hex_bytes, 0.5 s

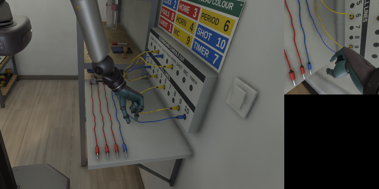R 25 482 621, 26 82 -52, 70 21 68, 13, tips 15 27 124, 15 67 125, 6 44 74, -10 40 66, -22 39 60. Base. Camera 607, 7 51 86, 99 -13 0

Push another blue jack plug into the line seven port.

9647A29F292A7AAC48DC9800800800800800800800800800800800800800800800800800800
